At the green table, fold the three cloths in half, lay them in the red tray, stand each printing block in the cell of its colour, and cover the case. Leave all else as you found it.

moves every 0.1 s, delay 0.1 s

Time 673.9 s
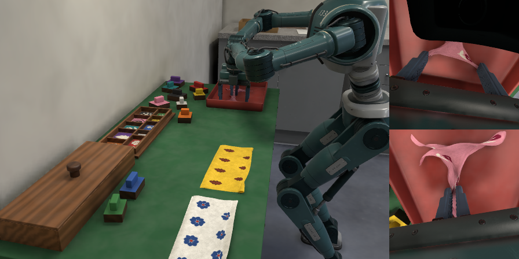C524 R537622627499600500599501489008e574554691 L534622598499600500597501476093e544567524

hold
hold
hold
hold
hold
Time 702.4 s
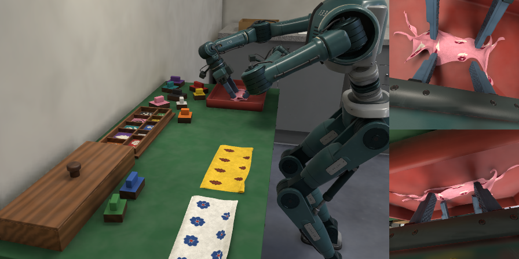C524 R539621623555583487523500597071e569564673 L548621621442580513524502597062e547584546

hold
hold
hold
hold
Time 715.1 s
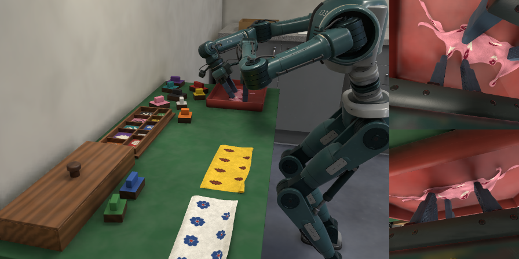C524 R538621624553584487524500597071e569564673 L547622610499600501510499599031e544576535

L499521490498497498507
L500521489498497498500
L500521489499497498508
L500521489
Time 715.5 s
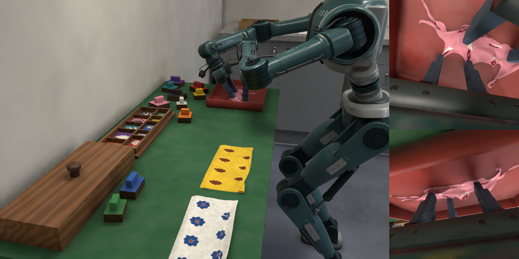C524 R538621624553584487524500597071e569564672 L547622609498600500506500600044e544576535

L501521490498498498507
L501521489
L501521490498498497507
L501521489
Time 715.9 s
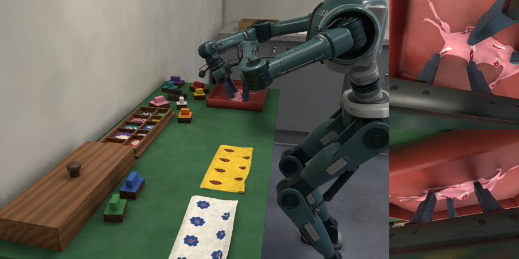C524 R538621624553584487524500597071e569564672 L547622608498600500505501600056e545576533

L501521491498498497500
L501521491
hold
hold
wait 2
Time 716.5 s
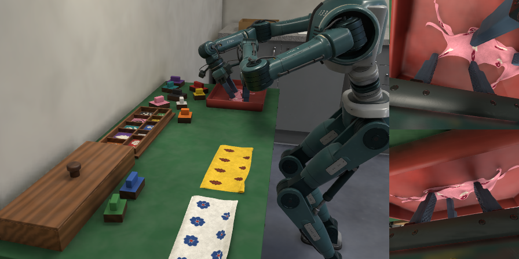C524 R538621623553584487524500597071e569564672 L547622607498600500503500600059e545576532

L501521492
hold
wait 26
L501521492498498498506
L502521491498498498511
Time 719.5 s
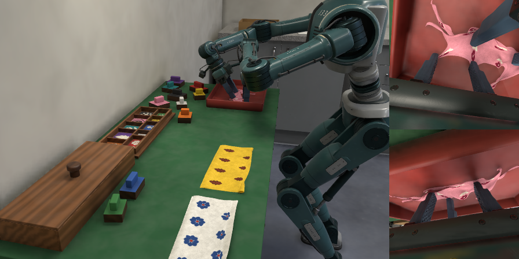C524 R538621623554583487524500597071e569564672 L547622606499600500503500600059e545576532

L502521490
L502521492498498497508
L503521490
L503521491498499497506
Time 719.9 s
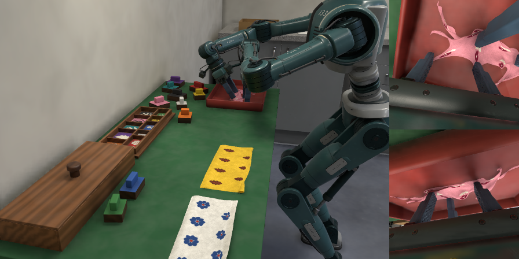C524 R538621623554583487524500597071e569564672 L547622605498600500501500600074e545576530

L504521490
L504521491498499497508
L504521489
L504521491498499497500
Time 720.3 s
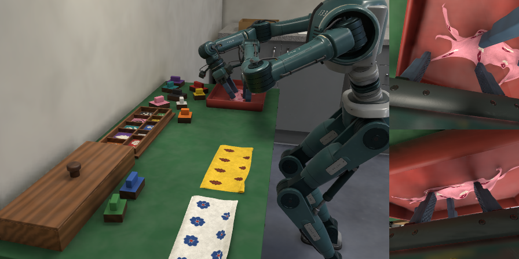C524 R538621623554583487523500597071e569564672 L547622603498600501501499600085e546576529

hold
L504521492
hold
hold
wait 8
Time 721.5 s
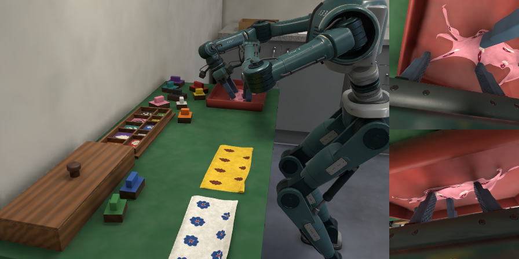C524 R539621623554583487523500597071e569564672 L548622603498600500500500600085e546576528

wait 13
L500516496
L499511499499500497500
L498506500
L497500501
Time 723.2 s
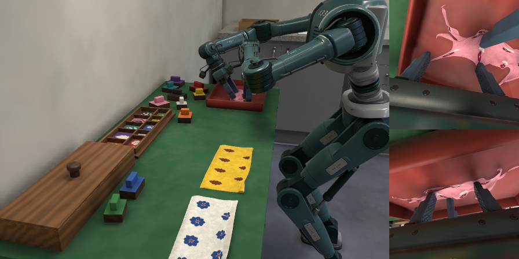C524 R539621623554583487523500597071e569564672 L548622603499600500500500600085e546576528

L497494501500502499500
L497489501500504500496
L498491500500509500500e496490500
L498495499500515499496
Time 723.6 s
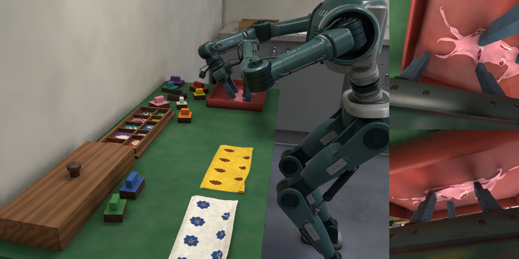C524 R539621623555583487524500597071e569564672 L547619603500600500503500600084e545575529

L497497498500518499500
L497498497500519500497
L497499496500519500500
L497499496500519499500
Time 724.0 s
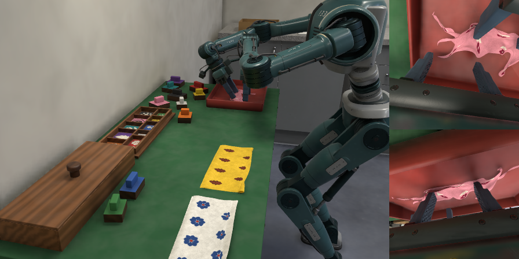C524 R538621623554583487524500597071e569564672 L547617602500600500527500596077e544572528

L496500496499519499500
L496501496500519500495
L497502496500518500500
L497501497500517500496
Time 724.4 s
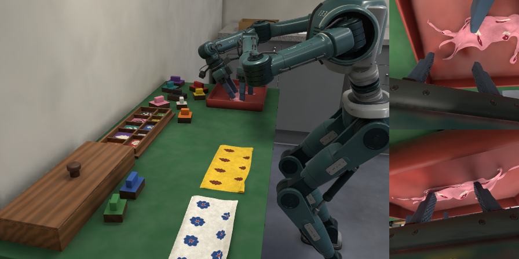C524 R538621623554583487524500597071e569564672 L547616600500600500552500585072e544570526

L497501498500516499500
L497502498500516499497
L497503498500517500500
L497502497500517500496
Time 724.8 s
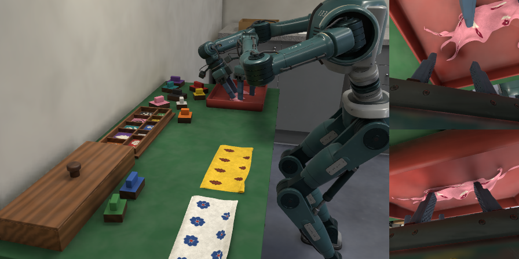C524 R538621623554583487524500597071e569564672 L546616599500600500571500570065e544569524

L497502497500517500500
L497502497500518499496
L496503498500519499500
L496502498500519500496e499493497
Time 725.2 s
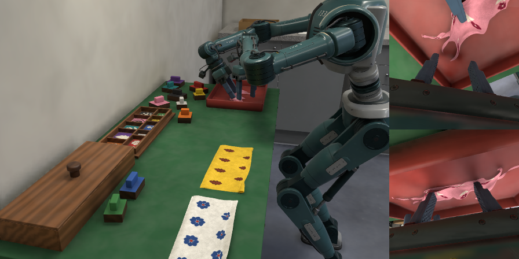C524 R538621623554583487524500597071e569564672 L546616597500600500587500549057e544568523

L496502498500519500500
L496502498500519500496
L497503498500519499500
L497503499500518499497
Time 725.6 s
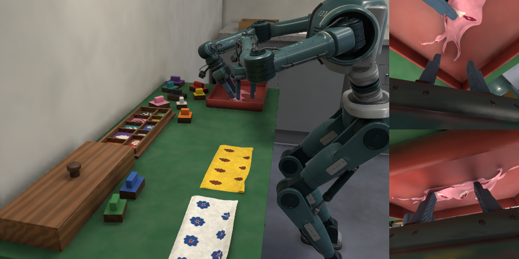C524 R538621623554583487524500597071e569564672 L545616596500600500597500523049e544566521

L496503499500517500500
L496504500500516500497
L497504500500515500500
L497505500500514499500
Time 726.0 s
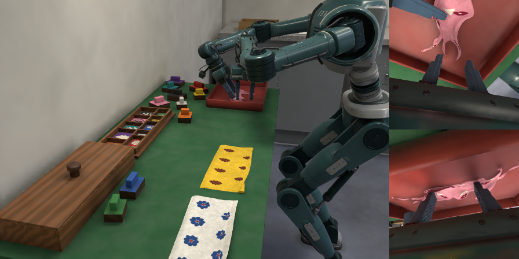C524 R538621623554583487524500597071e569564672 L544617595500600500600500498043e544566520

L496505500500513499500
L496505500500511500500
L497503500500507500500
L498502501500502500503
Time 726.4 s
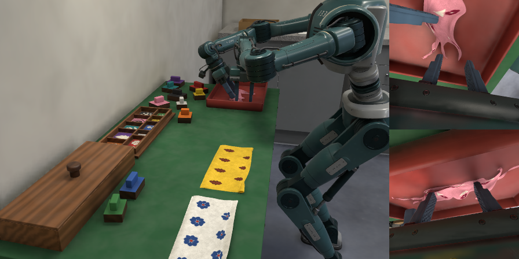C524 R538621623554583487524500597071e569564673 L543618595500600500598500479043e545566520

hold
L498502501500500500495
hold
hold
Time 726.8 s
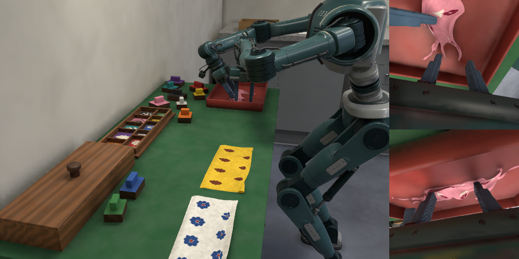C524 R538621623554583487524500597071e569564673 L543618595500600500597500477043e545566520

hold
hold
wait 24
L498502502500496499494
L497502503500492499488
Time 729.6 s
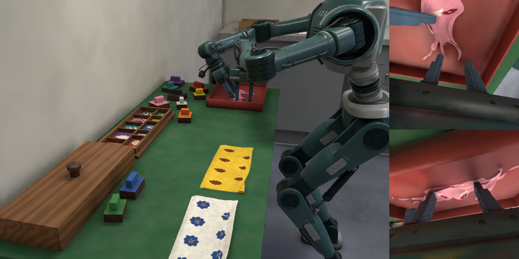C524 R538621624554583487524500597071e569564673 L543619595500600500597500477040e545566520

L496504503499490499500
L496505503499489500494
L497507503500490500500
L498507502500492500500
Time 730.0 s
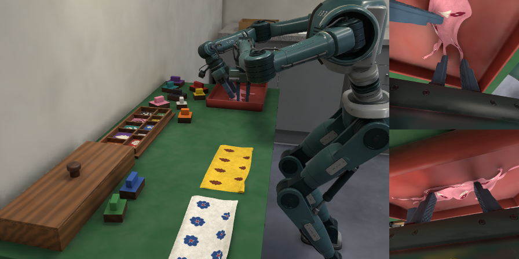C524 R538621624554583487524500597071e569564673 L542619596500600500600500490023e544567522

L498508501500495499500
L498508501
L498506500
L499503500500500500500
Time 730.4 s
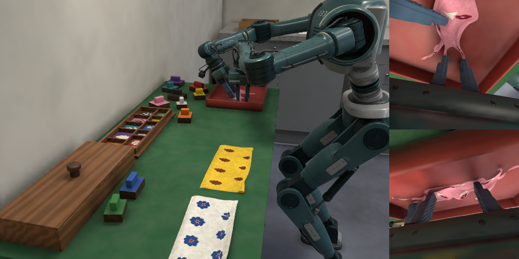C524 R538621624554583487524500597071e569564673 L542622597501600500600499498023e545568522

hold
hold
hold
L499506500
L499509500
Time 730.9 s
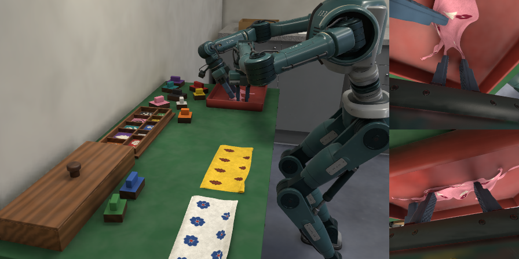C524 R538621624554583487524500597071e569564673 L542622597500600500600500498023e545569522

L499512500
L499515500
L499518500
L499520500
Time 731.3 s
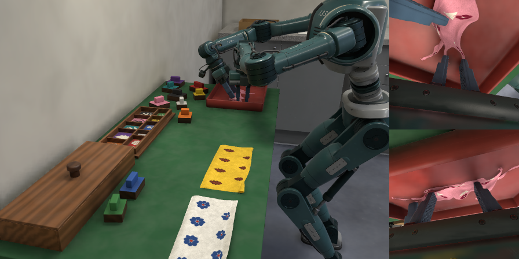C524 R538621624553584487524500597071e569564673 L542622597499600501600501498023e545569521

L499521500
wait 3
L499521499499502498507
L498521498499504498514
L498521498498505499500
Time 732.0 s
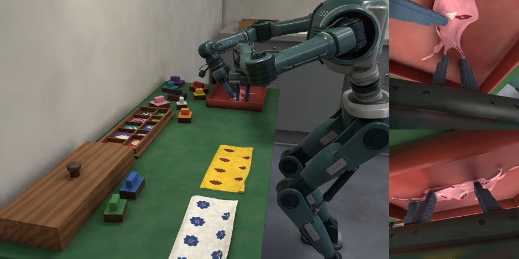C524 R538621624553584487524500597071e569564673 L542622597499600501600501496027e545569521

L499521496498505498512
L500521495498504498500
L502521494498504498509
hold
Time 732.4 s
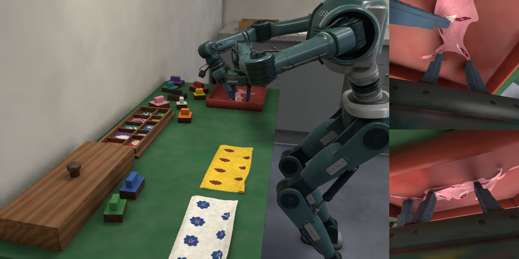C524 R538621624553584487524500597071e569564673 L540622597499600502600501491047e545569521

L502521494497503498509
L501521493497503499500
L501521493497503499509
hold
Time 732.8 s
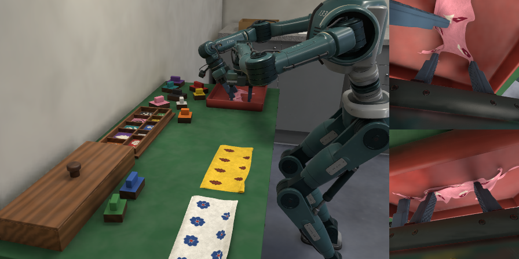C524 R538621624553584487524500597071e569564673 L540622597499600502599501488058e545568521

L503521492497502498500
L502521492497502499500
hold
hold
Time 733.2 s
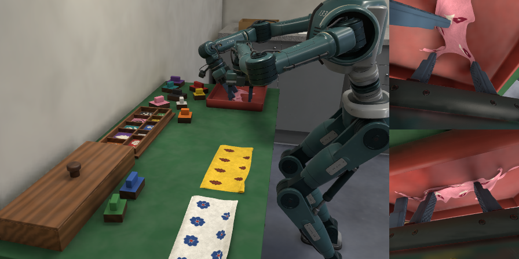C524 R538621624553584487524500597071e569564673 L540622597499600503599501486065e545568520

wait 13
L501521494
hold
hold
hold
hold
hold
hold
L500521494497502499509
L500521493497503499518
L499521493497503499500
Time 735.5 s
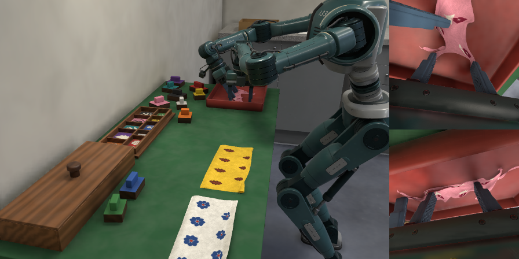C524 R538621623554583487524500597071e569564672 L540622596499600502599501486066e545568520

L501521492497503499517
L500521493497502499500
L502521492497502499511
L501521492497502500500
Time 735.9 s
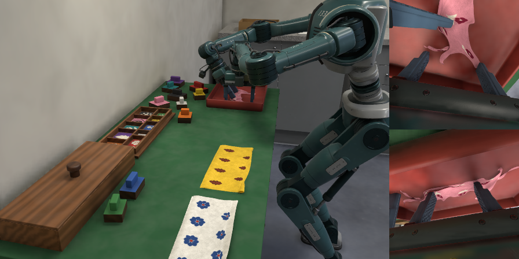C524 R538621623554583487523500597071e569564672 L539622596500600503599500484090e545568520

L501521492497503499510
L500521491
hold
hold
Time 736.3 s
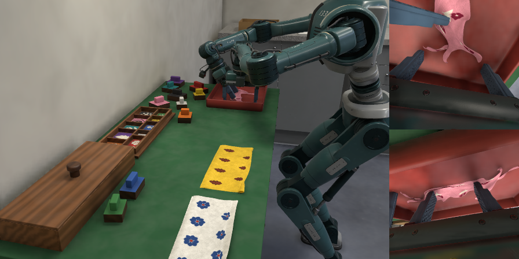C524 R538621623554583487523500597071e569564672 L540623595500600502598501481108e546568519

L496520493
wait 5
R500517502 L497516496
R500512501 L498511498e499499503
R500505500499500501500 L498505500
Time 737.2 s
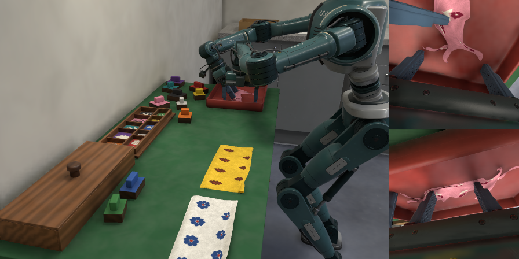C524 R538621623553584488524499597071e569564673 L540623595499600501598501481108e545568520

R500499500500500502500 L498499500
R498492500500500503500 L498493500
R497486501500502505497 L499489501500501499494
R497487503502506507500 L500490501500504500500
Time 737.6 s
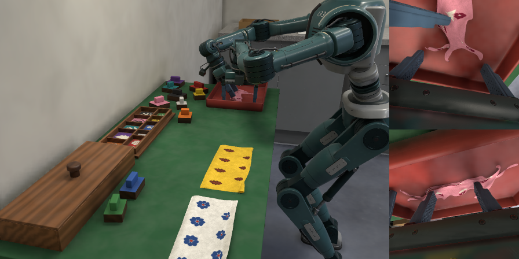C524 R538618623551585488524500597071e569563675 L539620595500600500598500481108e545566520

R497493506503510508497 L498495501500507500489
R496496511504513508500 L497498501500508500500
R497497514504513508500 L496499502500508500495
R498497516504512508500 L495499502500507500500
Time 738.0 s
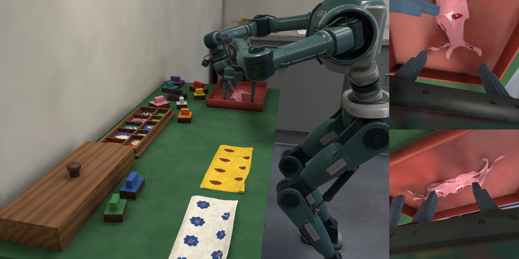C524 R536615627539591485538499592066e571559683 L538618596500600500596500472093e544564521

R499498517504511508495 L494500502500507500496
R499499516503511507500 L495500502500507500500
R500500516503512507500 L495500502500507500494
R500501514504512507500 L495501502500507500500
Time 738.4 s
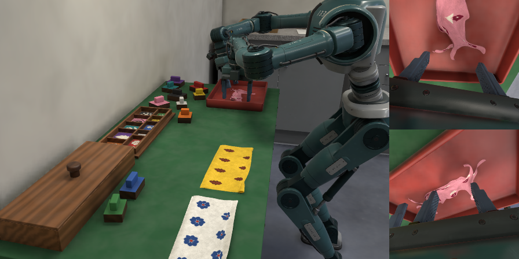C524 R536613633527595485551499586061e575556693 L536617596500600500593500463088e544564522

R501501513505512507494 L495501502500507500494
R501502512506513506500 L495502502500508500500
R501503512506513506500 L495502502500508500493
R502504511506513505500e505493508 L496502502500507500500
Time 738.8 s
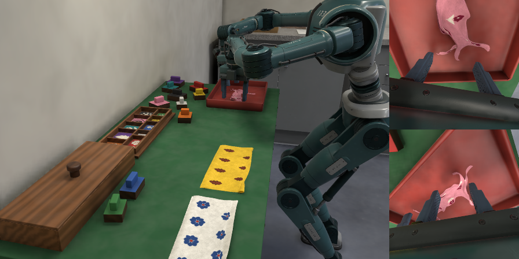C524 R536614639513598489568499573055e579554700 L534617597501600499588499452071e543563523

R502504510506513505495 L497502502501506500496
R502505509506512505500 L497503501501506500500
R502506508505511504500 L496504501500506500495
R502505508504510504500 L497503501500506500500
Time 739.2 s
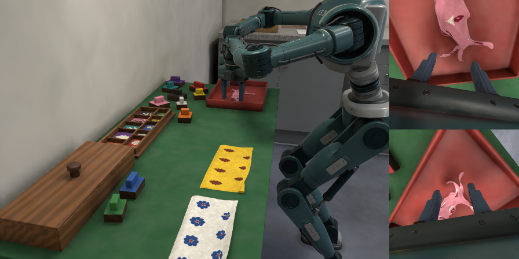C524 R537615643504600495580499560050e581552704 L532618598501600500583500444061e543563523

R502504506504508504500 L498502502500505500500
R502503503503504502500 L498502501
R500502501501502500503
R500501500
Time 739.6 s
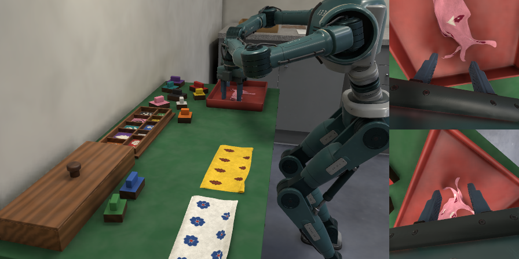C524 R538617645500600500586500552050e582551705 L531619598501600500580499440060e543563524

R500500500500500500495
hold
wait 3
L501500499
R501500500 L502499499
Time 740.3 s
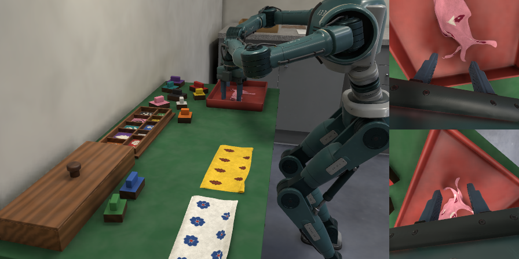C524 R538617645500600500586500552048e582551705 L531619598501600500580499440060e543563524

R502499500
hold
hold
hold
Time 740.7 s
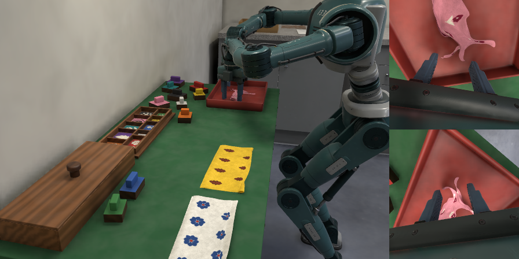C524 R538616645500600500586500552048e582551705 L532619598501600500580499440060e543563524

R499501500500495500504 L500501500500504500500
R498501500500490500500 L501501500500507500497
R497502500500487500500 L501501500500509500507
R497503500500485500500 L500501500500510500500
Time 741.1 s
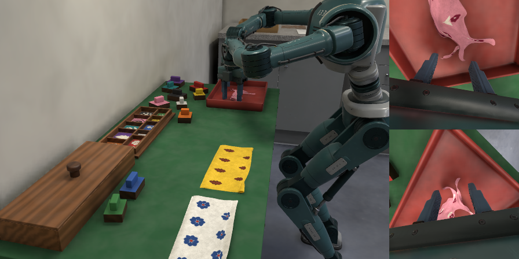C524 R538616645500600500581500559052e582551705 L532619598501600500576499435057e543563524

R498504501500485500500 L500502500500511500500
R499504501500485500500 L500503501500511500497
R499505500500486500500 L500503501500510500500
R499505500500486500500 L500503500500509500500
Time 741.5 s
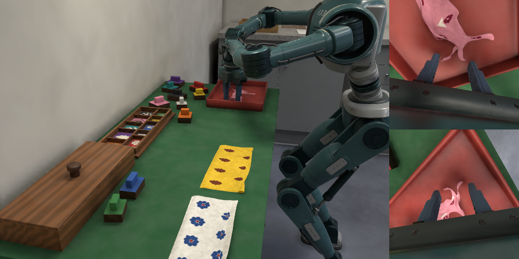C524 R537618646500600500568500573052e582552705 L532619598501600500566499425054e543563524

R500507500500489500500 L500505499500507500500
R500508500500492501500 L500506500500505500500
R500509500500494501500 L500507500500503500500
R500508500500496500500 L500507500500502500500
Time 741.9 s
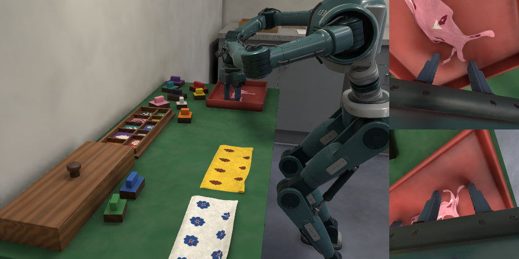C524 R537621646500600500554500584052e582553704 L532622598501600499557499418054e543564524

R500505500
R500502500500499500500 L500503500500501500500
hold
hold
